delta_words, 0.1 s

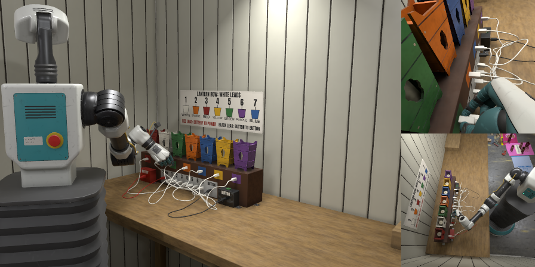R -150 404 1749, 38 74 56, 66 20 -73, 0, tips 12 37 123, 17 58 126, 7 45 63, -10 43 56, -22 42 51. Base. Camera 530, 0 14 99, 100 0 0

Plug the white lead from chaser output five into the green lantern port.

R left 1 away 1 tipaway 0t500499500i499501500m500500501r500500500l500500500 B500500500
